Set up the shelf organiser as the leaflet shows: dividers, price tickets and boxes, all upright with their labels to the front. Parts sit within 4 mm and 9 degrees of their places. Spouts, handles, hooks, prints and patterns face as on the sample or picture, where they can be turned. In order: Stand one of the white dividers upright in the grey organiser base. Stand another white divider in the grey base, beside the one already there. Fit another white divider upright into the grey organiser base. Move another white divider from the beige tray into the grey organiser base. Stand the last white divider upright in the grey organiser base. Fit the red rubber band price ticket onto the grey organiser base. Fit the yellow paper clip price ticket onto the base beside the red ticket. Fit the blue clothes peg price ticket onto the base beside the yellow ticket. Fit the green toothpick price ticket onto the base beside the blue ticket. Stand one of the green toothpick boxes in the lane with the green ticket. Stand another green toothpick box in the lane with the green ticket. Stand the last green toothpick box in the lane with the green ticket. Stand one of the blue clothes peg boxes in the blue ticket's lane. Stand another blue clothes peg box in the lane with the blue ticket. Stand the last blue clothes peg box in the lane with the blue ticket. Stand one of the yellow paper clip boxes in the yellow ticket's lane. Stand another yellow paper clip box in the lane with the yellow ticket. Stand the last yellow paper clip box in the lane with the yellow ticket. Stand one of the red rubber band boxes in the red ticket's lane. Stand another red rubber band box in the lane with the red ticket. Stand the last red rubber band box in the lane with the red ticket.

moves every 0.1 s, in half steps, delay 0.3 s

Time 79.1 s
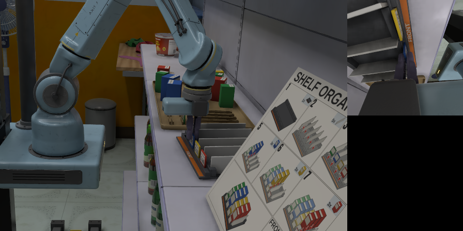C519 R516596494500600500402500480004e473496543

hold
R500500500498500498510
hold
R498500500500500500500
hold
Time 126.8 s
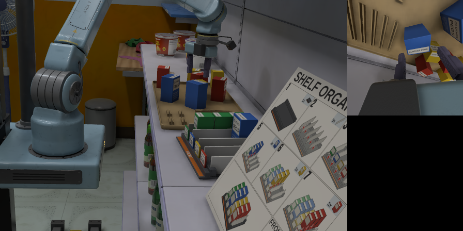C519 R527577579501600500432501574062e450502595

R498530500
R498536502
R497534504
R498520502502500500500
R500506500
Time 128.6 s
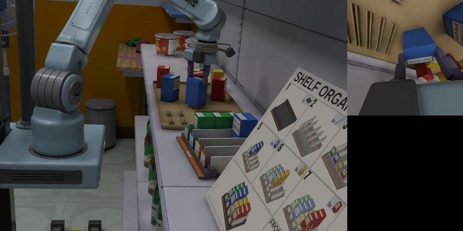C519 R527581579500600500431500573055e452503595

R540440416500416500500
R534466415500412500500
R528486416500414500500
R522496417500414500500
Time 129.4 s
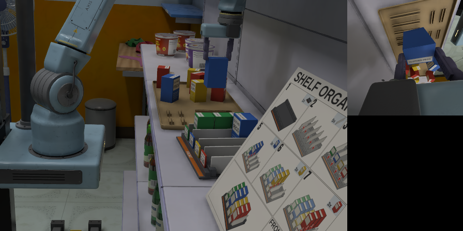C519 R540558550500600500403500476055e461493566

R492498413500416500500
R488498414500416500500
R483500415500416500500
R479504417500418500500
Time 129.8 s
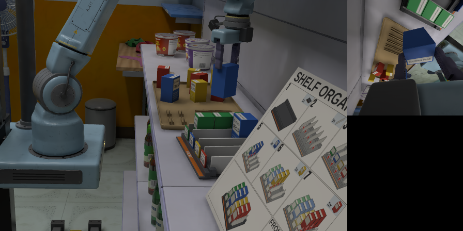C519 R541558531500600500437500422055e464493555

R479508427500430500500
R481514448500450498500
R487516471498470498500
R496508491498488500500
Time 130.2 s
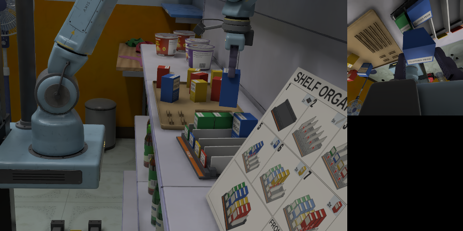C519 R537558512500600500494500400055e464492545

R500502498
R500500500
R500500500500500500500
hold
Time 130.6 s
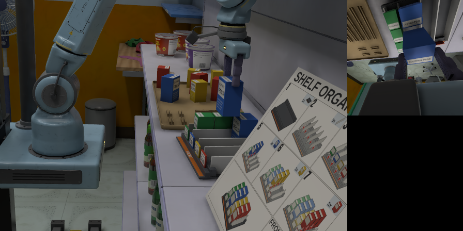C519 R535561504501600499520499402054e464491541

hold
hold
R500516500
R500536500
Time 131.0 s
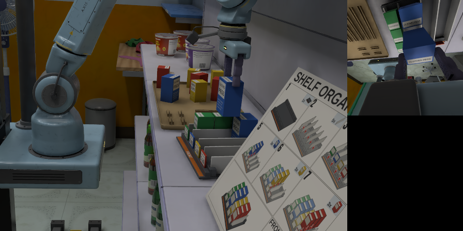C519 R535561504501600499520499402054e464491541

R500550500
R500556500
R500558498
R500556500
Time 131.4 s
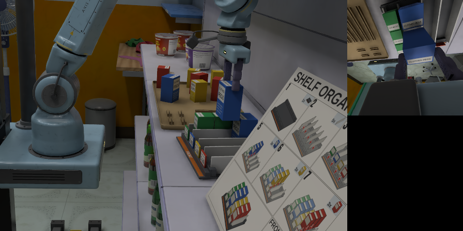C519 R535565505501600500520499402054e465492541

R500548500e519510508
R502538500
R504526501
R502518500
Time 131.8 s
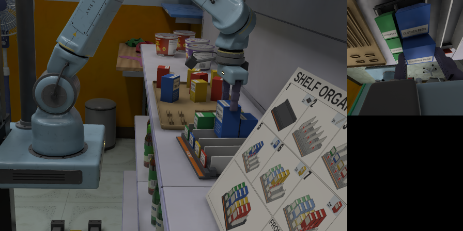C519 R535577504501600500520499402054e469494541

R500510500
hold
hold
hold
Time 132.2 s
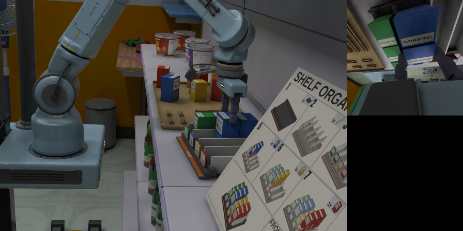C519 R536584505501600499520499402054e473496542

hold
R500500500500500498507
hold
hold
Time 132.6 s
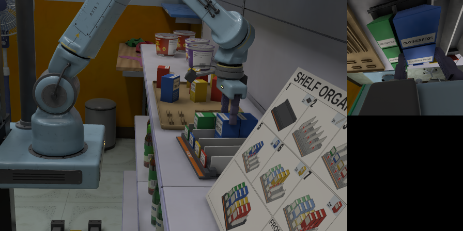C519 R535584505501600499520499402054e473496542

hold
R500494502
R499484504
R497472514500502500500
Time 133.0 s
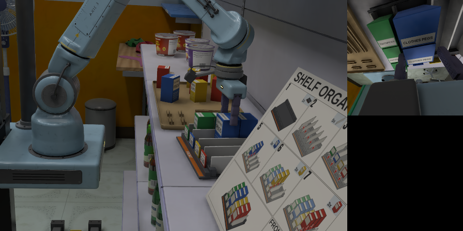C519 R535584505501600500520499402062e472496542

R492458529500506500500
R483462556500510500500
R471480588500516502500
R467496612500518502500
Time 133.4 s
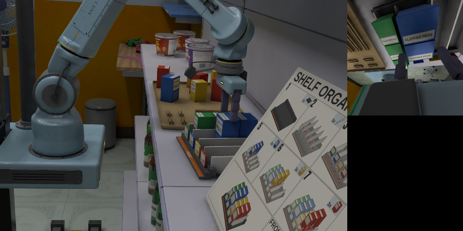C519 R535581506501600500519499402062e470495542

R463498621500520500500
R463498623500522500500
R462500625500524500500
R462502627500524500500
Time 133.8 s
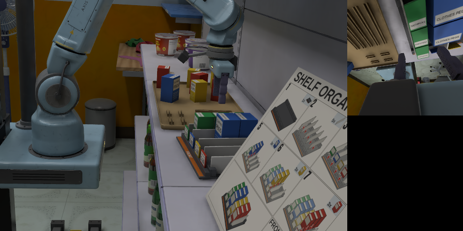C519 R530576523501600499509499400062e460490548

R460500625502522500500
R462502625502522502500
R462508625502522502500
R463510623500524500500e485502538
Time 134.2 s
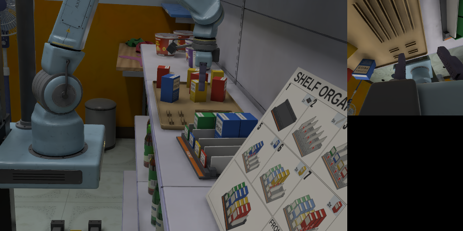C519 R522576550502600499492499400062e449487553

R462506625500524500500
R465502624502522500500
R466500618502522500500
R469500598500518500500
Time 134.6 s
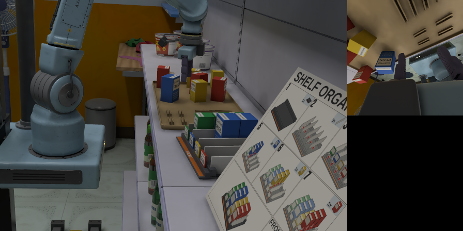C519 R513577577501600499475500403062e444486559

R479500567500512500500
R489500537502506500500
hold
hold
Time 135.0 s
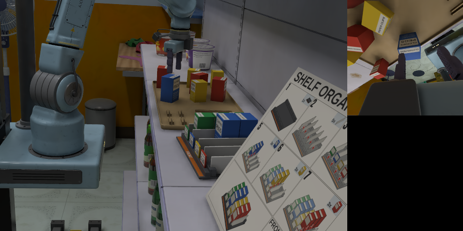C519 R506577602501600500460500408061e443488567

hold
hold
R500516500
R500532500
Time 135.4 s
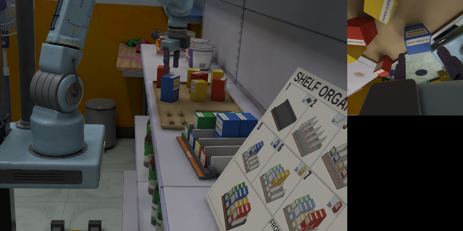C519 R504577607501600500458500409062e442489569

R500538498
R501532496
R499520496
hold
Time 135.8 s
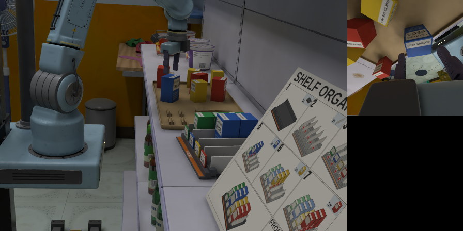C519 R504581607501600500458501409062e443489570

hold
R500500500500500500492
hold
hold
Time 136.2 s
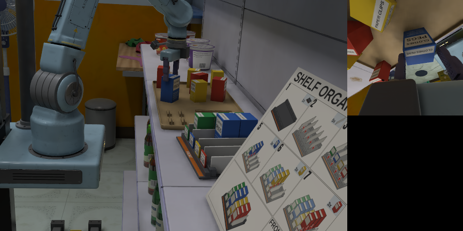C519 R504585606501600500458501409062e445490572

hold
hold
hold
hold
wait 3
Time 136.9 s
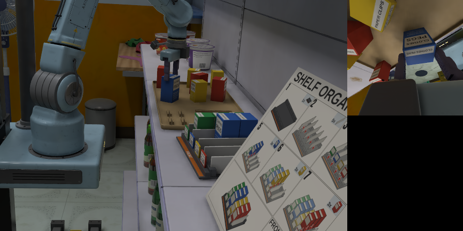C519 R504585606501600500458501409054e445490572

R500482500500502500500
R501462496500504500500
R505434474500514500500
R511414451500530500500
R518404418500550500500
R520414392500566500500
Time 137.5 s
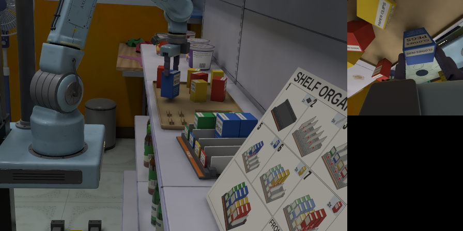C519 R504580606501600500455501410054e443489570

R523438378500576500500
R524466374500578502500
R525488377500576502500
R526496375498576500500
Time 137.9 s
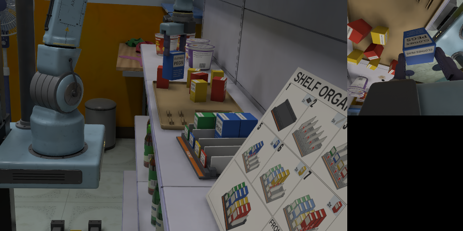C519 R508561586501600501424501435054e438485557

R523500376498576500500
R523500376500576500500
R524500374500578500500
R523500376498576500500e534508515
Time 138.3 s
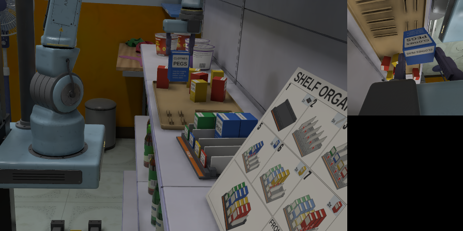C519 R513558559500600500401500488054e436484548

R523500376498576500500
R525500377500576500500
R526500373500576500500
R525502377498574500500
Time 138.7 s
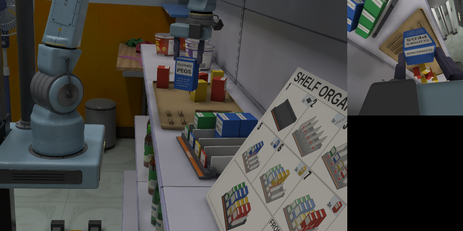C519 R518558532500600500410500544054e441484548

R522502382498574500500
R520502392500566500500
R516512417500550500500
R510520449498532500500
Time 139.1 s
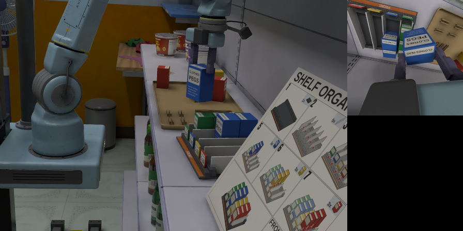C519 R524558505500600500449500586054e456489551

R504514476498514498500
hold
R500500500500500500500
R500500502
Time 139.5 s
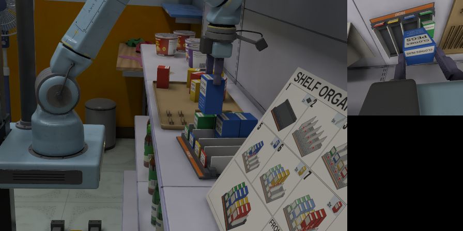C519 R527561489500600499480501598054e471496549

hold
hold
hold
hold
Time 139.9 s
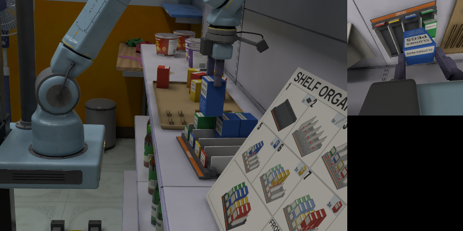C519 R527561489500600500480501598054e472496548

R500514500500498500500
R502530500
R502548500
R500556500
R498562500
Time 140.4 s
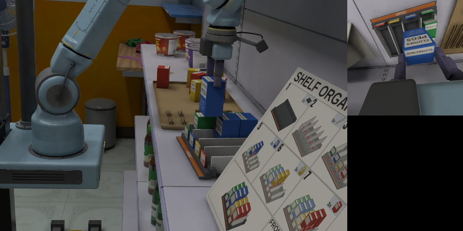C519 R527562489500600499480501598054e473496548

R500560500
R500550500
R500540500
R500530502
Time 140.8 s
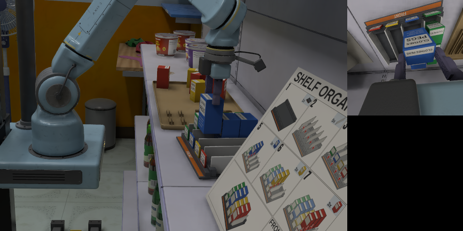C519 R527574489500600499480501598054e477499549

R502520502
R502510500
hold
R500500500
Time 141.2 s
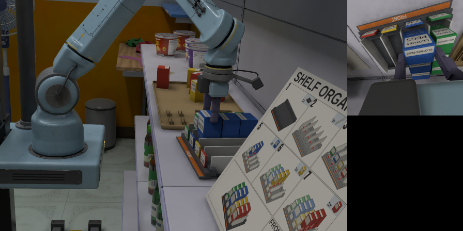C519 R527583489500600499480501598054e481502549

hold
hold
R500500500500500500507
hold
